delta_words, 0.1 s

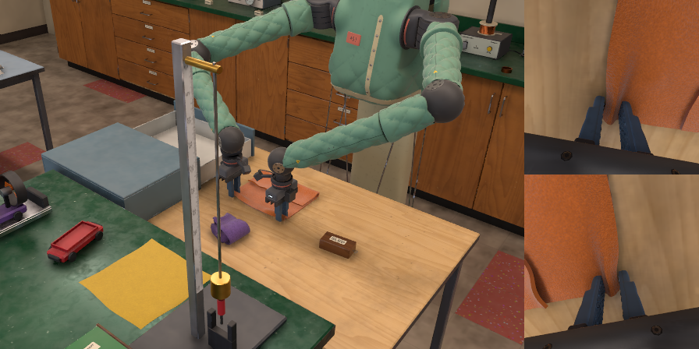R -81 1050 1654, 4 100 4, -65 5 -75, 19. L 81 1050 1513, 3 100 3, 65 -5 76, 20. Base. Camera 1065, 1 51 86, 100 -2 0

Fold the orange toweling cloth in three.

R right 3 down 3 away 3 close 10 L right 3 down 2 away 4 tipaway 0 close 10 B500500500
